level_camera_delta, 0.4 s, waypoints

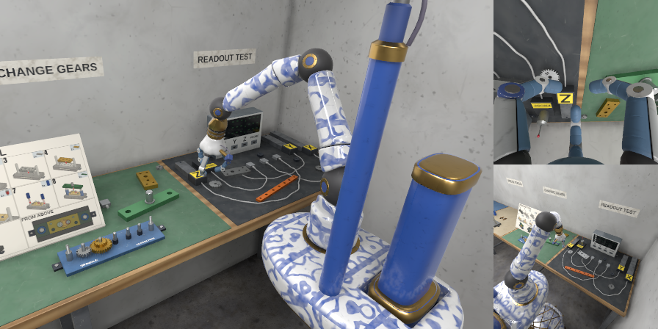R -99 595 1100, -16 98 13, -97 -13 -20, 45, tips 0 -31 134, 26 15 135, -26 15 135. Base. Camera 704, 3 45 89, 100 -7 0

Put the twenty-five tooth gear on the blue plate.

R523537574484519483510t500496501i505503503m495503503 B500500500
